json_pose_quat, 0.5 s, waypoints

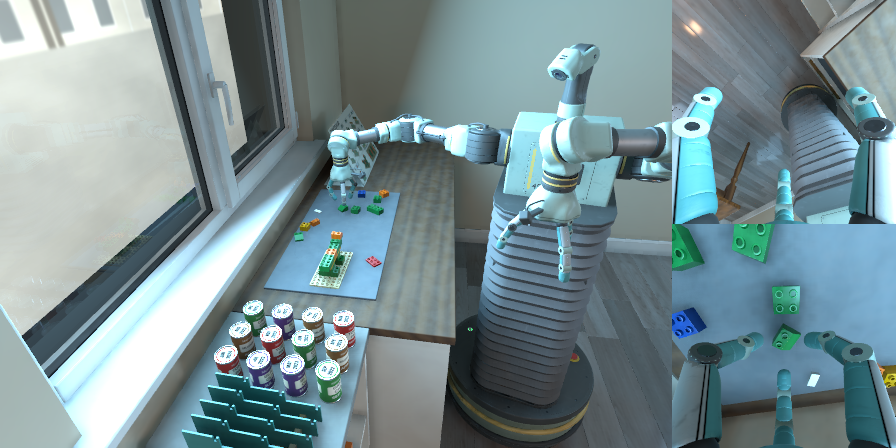R -8 -744 62, 0 0 -100, 87 -49 0, 53, tips 0 -35 146, 30 17 147, -30 17 147. L 511 -15 319, 0 0 -100, 0 -100 0, 142, tips 0 82 147, 71 -41 147, -71 -41 147. Base. Camera 1325 -52 841, -75 -41 -51, -44 89 -7
{"right": {"position": [-0.008, -0.744, 0.062], "rotation": [0.002, 0.864, 0.504, -0.001], "gripper": 0.053, "thumb": [0.000, -0.035, 0.146], "index": [0.030, 0.017, 0.147], "middle": [-0.030, 0.017, 0.147]}, "left": {"position": [0.511, -0.015, 0.319], "rotation": [0.001, -1.000, 0.000, 0.001], "gripper": 0.142, "thumb": [0.000, 0.082, 0.147], "index": [0.071, -0.041, 0.147], "middle": [-0.071, -0.041, 0.147]}, "base": [0.000, 0.000, 0.000]}

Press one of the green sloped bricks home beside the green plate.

{"right": {"position": [-0.007, -0.742, 0.038], "rotation": [0.001, 0.866, 0.499, -0.002], "gripper": 0.054, "middle": [-0.030, 0.018, 0.147]}, "left": {"position": [0.510, -0.015, 0.320]}}
